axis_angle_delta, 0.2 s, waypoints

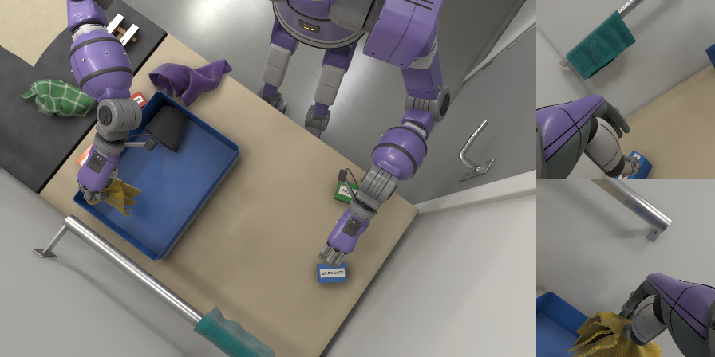R 592 -307 217, 30 -6 -95, 93 -20 31, 4, tips 7 38 123, 20 56 125, 5 59 126, -13 55 123. L 521 243 118, 40 -6 -91, -90 14 -41, 40, tips 15 -19 124, 21 -74 125, 4 -75 125, -13 -75 121. Base. Camera 576 99 1302, -14 -5 -99, -36 93 0

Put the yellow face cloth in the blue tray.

right position: 1.3 -1.3 -2.4; rotation: -0.04 -0.41 -0.91 2.7; gripper: 0.0; thumb: 1.1 3.0 -1.3; index: -0.1 -1.5 -0.6; middle: 0.0 -1.1 -0.5; ring: 0.1 -0.3 -0.1
left position: 0.0 0.0 0.0; gripper: 4.1; thumb: 0.0 0.0 0.0; index: 0.0 0.0 0.0; middle: 0.1 -0.1 0.1; ring: 0.0 0.0 0.0
base: 0.0 0.0 0.0
